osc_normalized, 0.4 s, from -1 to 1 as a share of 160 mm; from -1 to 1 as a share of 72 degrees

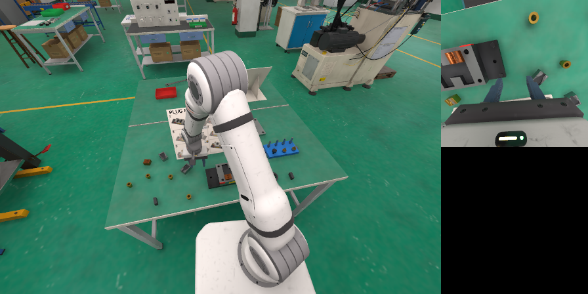R 475 223 911, 1 -1 -100, -3 100 -1, 52. Base. Camera 1 144 1601, 64 -5 -76, -8 -100 0

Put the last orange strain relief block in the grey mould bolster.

[0.192, 0.555, -0.033, -0.002, 0.002, -0.048, 0.06, 0.000, 0.000, 0.000]
